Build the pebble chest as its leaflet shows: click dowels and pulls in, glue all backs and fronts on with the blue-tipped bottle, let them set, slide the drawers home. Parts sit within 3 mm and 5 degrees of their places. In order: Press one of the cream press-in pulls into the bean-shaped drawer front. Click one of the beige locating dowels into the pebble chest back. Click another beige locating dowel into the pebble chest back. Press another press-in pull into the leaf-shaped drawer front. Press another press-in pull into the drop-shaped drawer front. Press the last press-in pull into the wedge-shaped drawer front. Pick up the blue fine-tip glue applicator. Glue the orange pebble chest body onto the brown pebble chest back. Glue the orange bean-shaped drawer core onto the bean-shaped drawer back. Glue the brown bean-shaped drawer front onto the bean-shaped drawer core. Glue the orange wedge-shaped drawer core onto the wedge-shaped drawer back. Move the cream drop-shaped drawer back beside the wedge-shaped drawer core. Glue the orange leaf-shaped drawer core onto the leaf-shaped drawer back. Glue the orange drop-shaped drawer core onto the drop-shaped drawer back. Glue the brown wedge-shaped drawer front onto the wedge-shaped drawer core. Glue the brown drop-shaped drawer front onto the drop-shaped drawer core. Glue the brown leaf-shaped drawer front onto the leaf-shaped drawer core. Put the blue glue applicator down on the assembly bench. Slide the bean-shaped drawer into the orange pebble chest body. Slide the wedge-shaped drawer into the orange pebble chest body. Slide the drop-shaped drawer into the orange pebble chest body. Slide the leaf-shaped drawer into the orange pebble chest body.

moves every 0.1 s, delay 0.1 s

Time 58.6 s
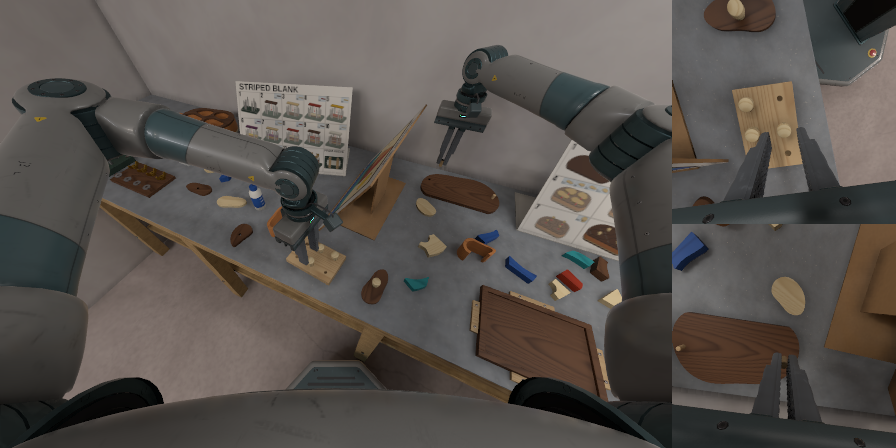C553 R583616402500600500410500543008e615551322 L478633325500600500448500415036e396547336 E500552

L500524498
L500515498
hold
hold
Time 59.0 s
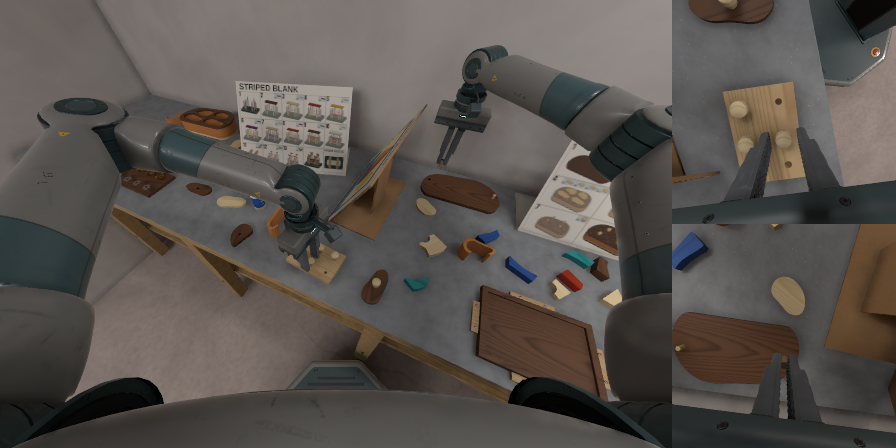C553 R583616402500600500410500543008e615551322 L479641325500600500448500415036e397553336 E500552

hold
L499499499500500500464
hold
hold
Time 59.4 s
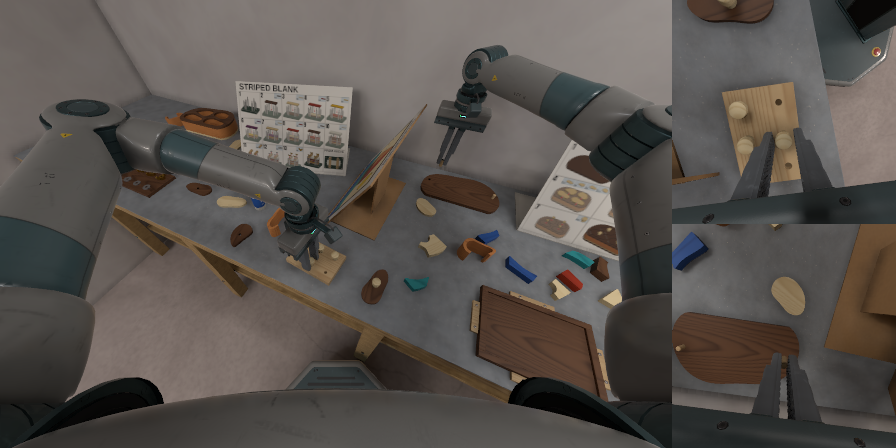C553 R583616402500600500410500543008e615551322 L479641325500600500448500415021e397554336 E500552

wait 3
Re496501502 L500487499e499489500
L497474501e496480498
L482465508500499500500e477473490
L463464516500498500500e459475480
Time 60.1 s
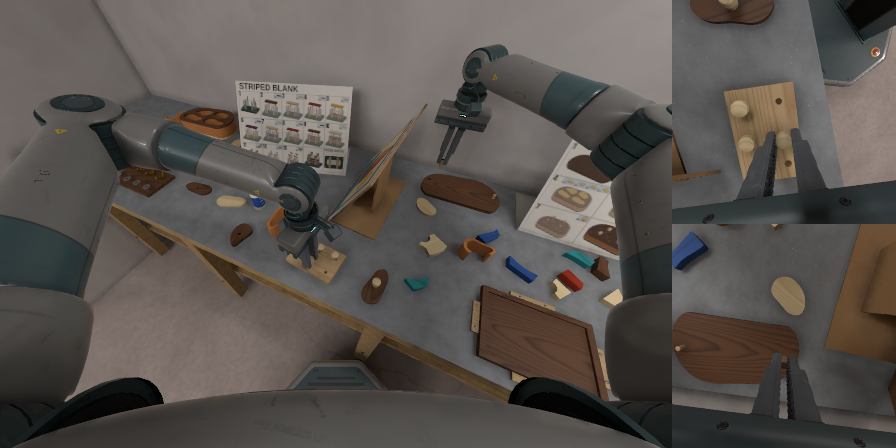C553 R583616401500600500410500543008e615551322 L478638325500600500448500415020e397551336 E500552

L443476525500496500500e439484469
L429487531500495500500e432492461
L421498535500494500500e432500456
L419502537500494500500e436503454
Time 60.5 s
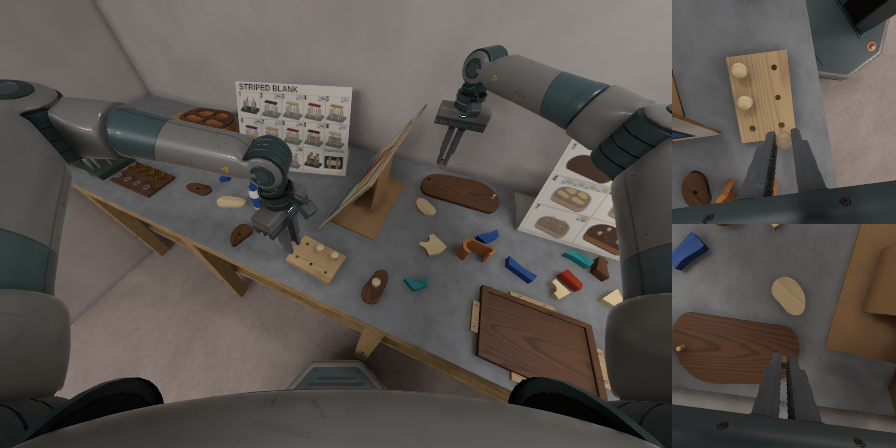C553 R583616402500600500410500543008e615551322 L464629332500600500451500413020e381545328 E500552

L419503536500494501500
L422503535500494501500
L430502531501494501500
L440502526501495501500
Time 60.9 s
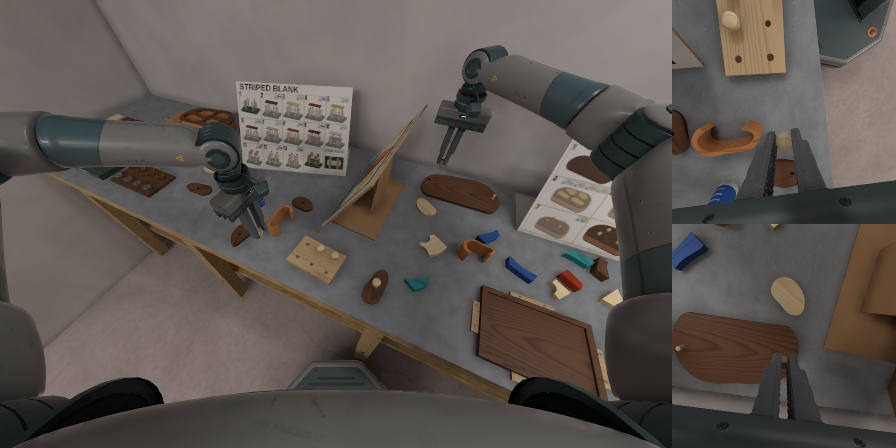C553 R583616402500600500410500543008e616551322 L440631344501600499457500410020e362546314 E500552

L454501520
L468500514501498501500
L482500508
hold
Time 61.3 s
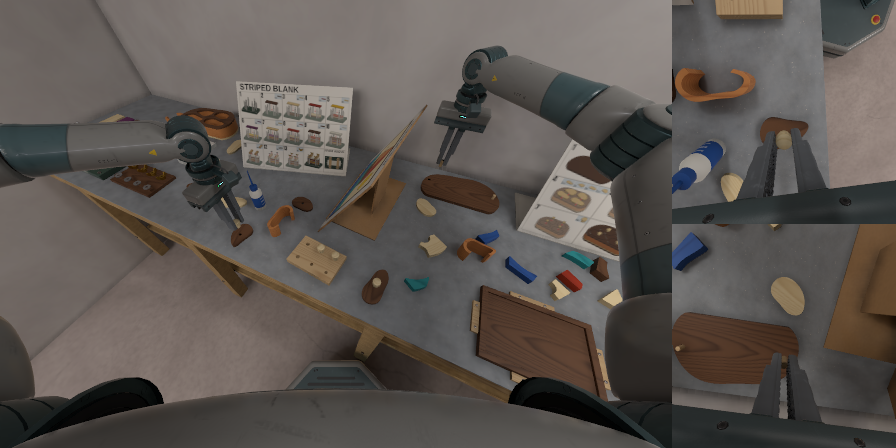C553 R584616402500600500410500543008e616551322 L423631352500600500460500408020e354548305 E500552

L497499500
hold
hold
hold
hold
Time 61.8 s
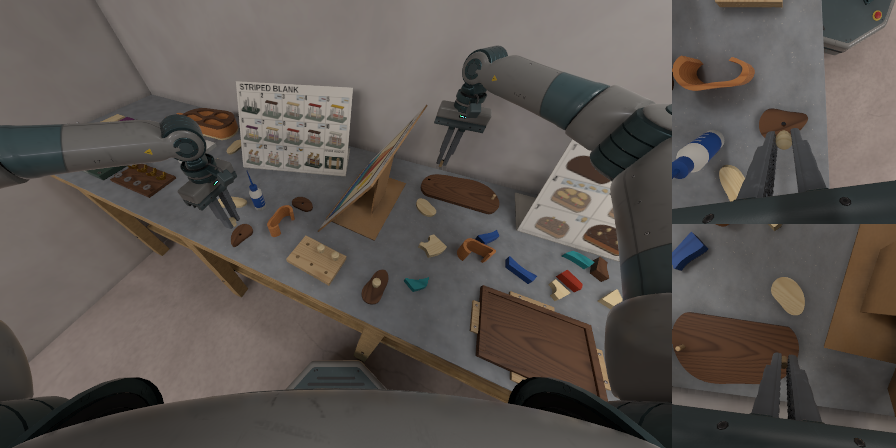C553 R583616402500600500410500543008e616551322 L421631353500600500461500408020e353548304 E500552

L501499499
hold
L502499499
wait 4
L500509499e502502503
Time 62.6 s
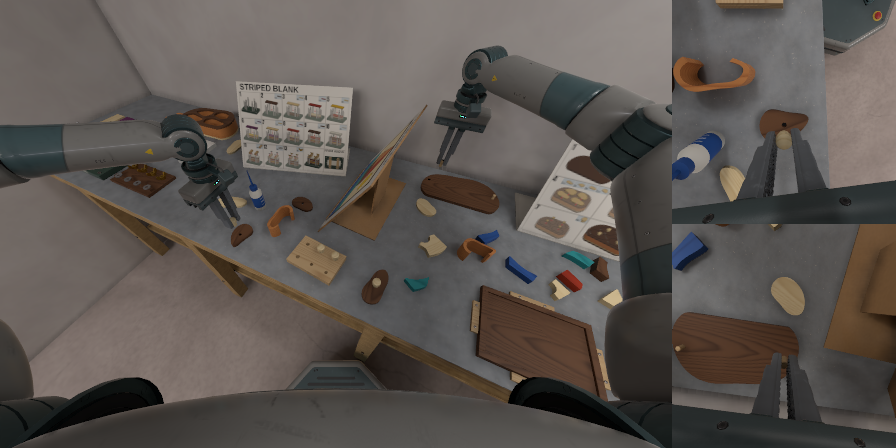C553 R583616402500600500410500543008e616551322 L421631353500600500461500408020e353548304 E500552

L501519498e504506505
L501526498
L501527499
L500523499
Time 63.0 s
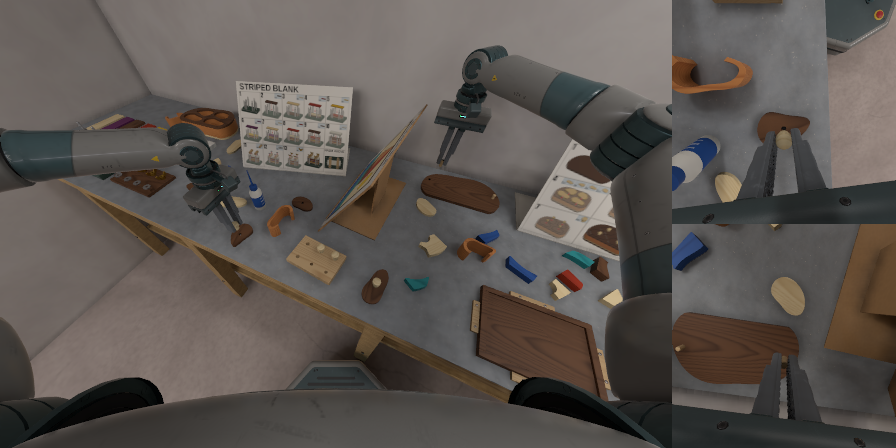C553 R583616402500600500410500543008e616551322 L421638353500600500461500408020e354550305 E500552

L500520499
L500517499
L500514499
L500510499
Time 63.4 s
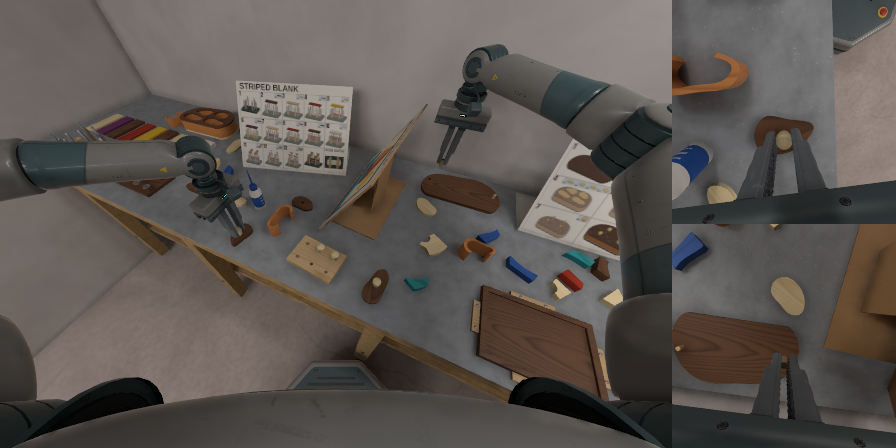C553 R583616402500600500410500543008e616551322 L421643353500600500461500408020e354552306 E500552

L500507499
L500503499
L500500499
L500499499
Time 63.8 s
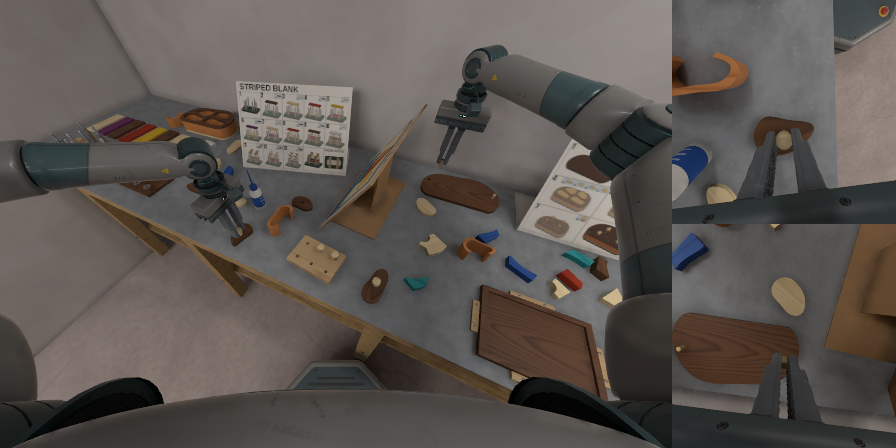C552 R583616402500600500410500543008e615551323 L421643353500600500461500408020e354553307 E500552

hold
hold
hold
hold
L500499499500499500512
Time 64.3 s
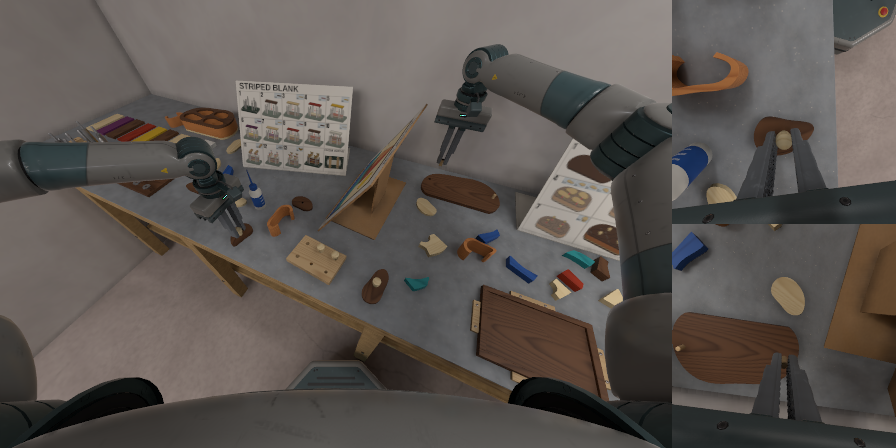C553 R583616402500600500410500543008e616551322 L421643353500600500461500408020e354553306 E500552

hold
L500497499
L501486499500500500500
L503474498500503500500
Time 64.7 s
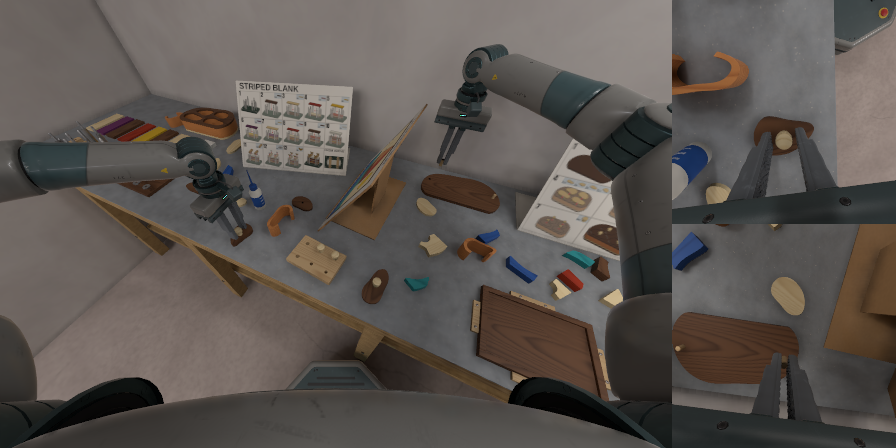C553 R583616402500600500410500543008e616551322 L421643353500600500462500408032e354553306 E500552

L514463495501513501500
L528460490501526502500e515478515
L543465486502538503500e522478523
L551474484503545504500e529481529
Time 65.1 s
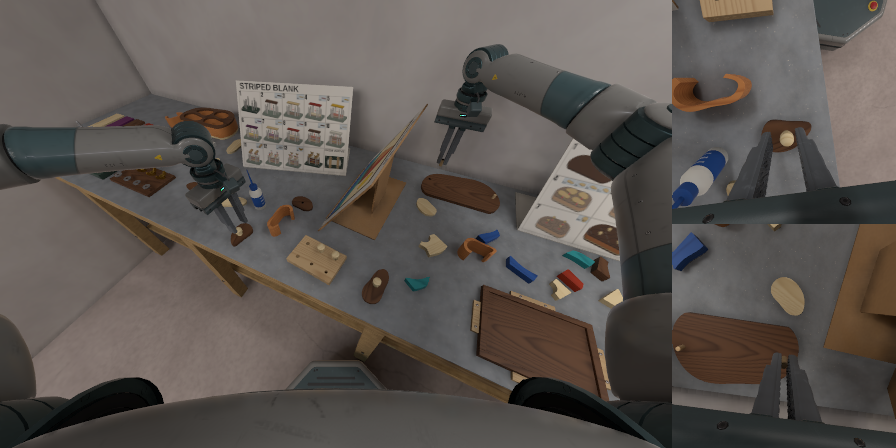C553 R584616402500600500410500543008e616551322 L427632351499600501447501415032e355548307 E500552

L556483482504549504500e536486533
L558489482504551504504
L559494481504552503500
L559496481504552502500
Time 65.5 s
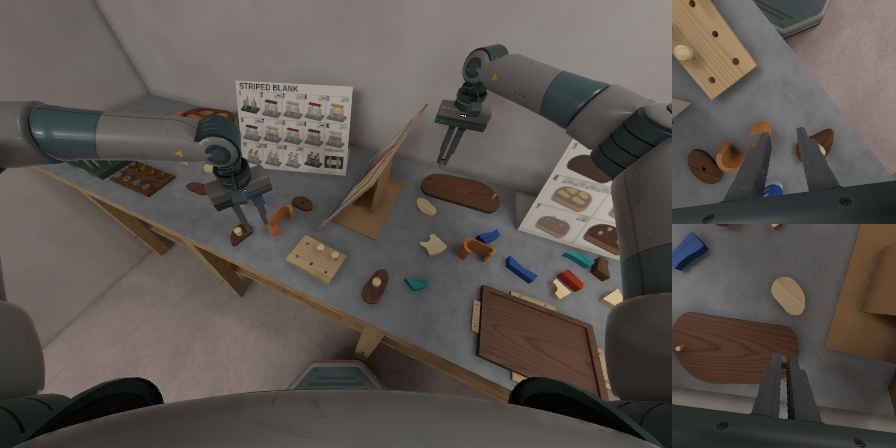C553 R583616402500600500410500543008e616551322 L444627346496600507411500454036e365542316 E500552

L560498481505552500500
L560499481505552500500e539497527
L560499482505551499500
L558499482505550499500
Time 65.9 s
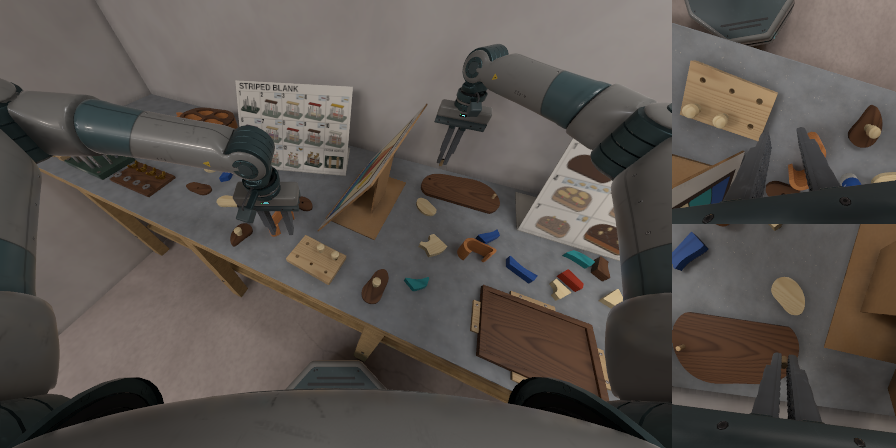C553 R583616402500600500410500543008e616551322 L462626340501599513400500509036e377542325 E500552

L553499483504545498500
L546499484504539498500
L534499488503529498500
L524499491502520498500
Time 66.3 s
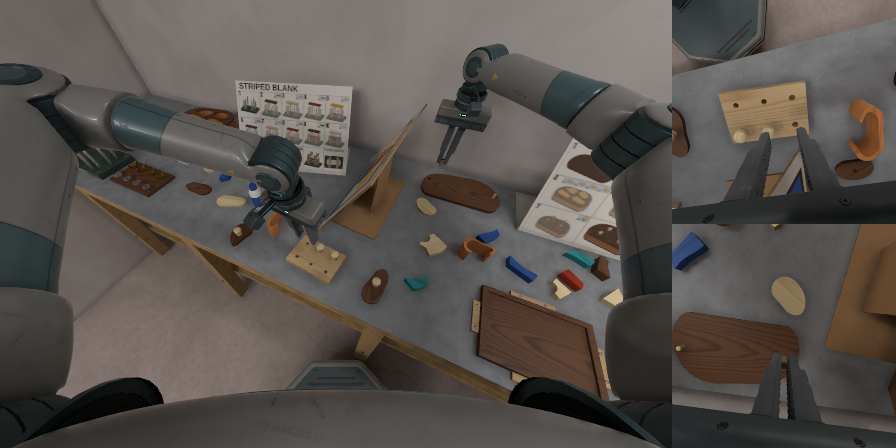C553 R583616402500600500410500543008e615551322 L479626335509598515416499555036e389541332 E500552

L514499494501511498500
hold
L501499498500502499500
hold
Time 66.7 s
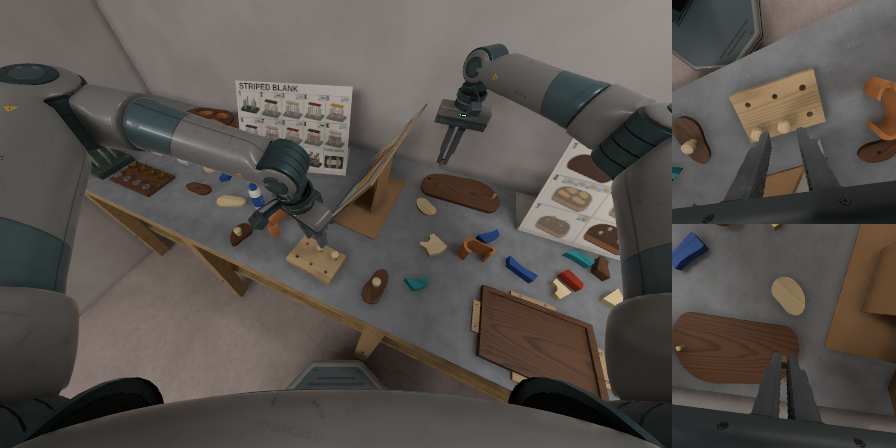C553 R583616402500600500410500543008e615551322 L484626333513598515425500566036e393542334 E500552

L499499499
hold
L500505500
L502515502e504509503
L503526503
